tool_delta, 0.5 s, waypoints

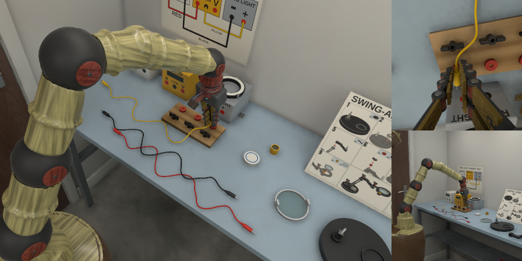R 126 778 758, 14 98 14, -74 1 68, 10. Base. Camera 843, 7 74 67, 100 -9 0

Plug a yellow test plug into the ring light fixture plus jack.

R485502510496515484490 B500500500
